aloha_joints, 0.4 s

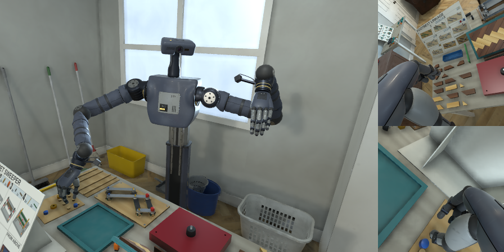R joints 49 53 -77 95 27 -54 71, 567 -291 69, 0 0 -100, 98 -18 0, 12, tips 15 28 124, 15 66 126, 7 43 74, -10 41 66, -21 39 60. L joints 8 78 34 116 83 -99 19, 408 454 470, 0 0 -100, -100 0 0, 96, tips 15 12 123, 21 -106 124, 4 -106 125, -13 -107 122, -28 -104 102. Torso joints 784. Base. Camera 1260 415 718, -92 -24 -30, -27 96 6
[0.142, 1.364, 0.599, 2.022, 1.445, -1.726, 0.333, 1.00, 0.015, 0.012, 0.123, 0.021, -0.106, 0.124, 0.004, -0.106, 0.125, -0.013, -0.107, 0.122, -0.028, -0.104, 0.102, 0.859, 0.916, -1.344, 1.650, 0.475, -0.951, 1.231, 0.12, 0.015, 0.028, 0.124, 0.015, 0.066, 0.126, 0.007, 0.043, 0.074, -0.010, 0.041, 0.066, -0.021, 0.039, 0.060, 0.784, 0.000, 0.000, 0.000]

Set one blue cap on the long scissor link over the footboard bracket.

[0.142, 1.365, 0.599, 2.021, 1.445, -1.726, 0.333, 1.00, 0.015, 0.012, 0.123, 0.021, -0.106, 0.124, 0.004, -0.106, 0.125, -0.013, -0.107, 0.122, -0.028, -0.104, 0.102, 0.900, 0.900, -1.323, 1.376, 0.605, -0.812, 1.108, 0.12, 0.015, 0.028, 0.124, 0.014, 0.066, 0.126, 0.007, 0.043, 0.074, -0.010, 0.041, 0.066, -0.022, 0.039, 0.059, 0.784, 0.000, 0.000, 0.000]
